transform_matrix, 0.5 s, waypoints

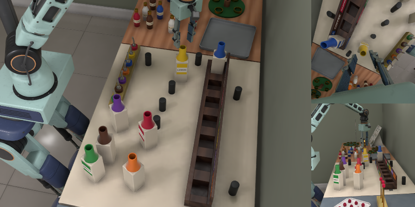R 491 302 993, 0 1 -100, -71 -71 -1, 48. Base. Camera 606 -750 1903, -13 62 -77, 98 20 0
matrix: 0.708 -0.706 -0.001 0.491 -0.706 -0.708 0.010 0.302 -0.008 -0.006 -1.000 0.993; gripper: 0.048
base: 0.000 0.000 0.000

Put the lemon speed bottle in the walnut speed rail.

matrix: 0.708 -0.706 -0.002 0.491 -0.706 -0.708 0.010 0.302 -0.008 -0.006 -1.000 0.956
